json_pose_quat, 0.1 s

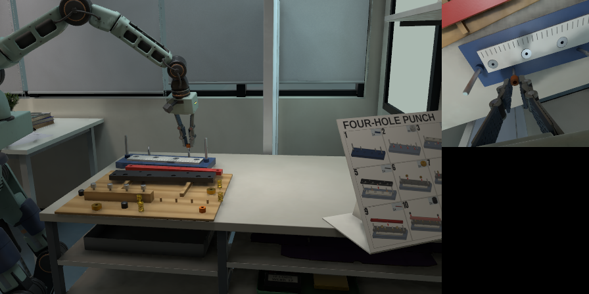R 661 131 95, 9 25 -96, -94 35 0, 17. Base. Camera 684 -1317 439, 6 97 -25, 100 -7 -2
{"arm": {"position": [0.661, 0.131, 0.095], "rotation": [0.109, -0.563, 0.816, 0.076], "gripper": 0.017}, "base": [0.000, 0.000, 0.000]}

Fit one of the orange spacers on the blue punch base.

{"arm": {"position": [0.661, 0.131, 0.091], "gripper": 0.000}}
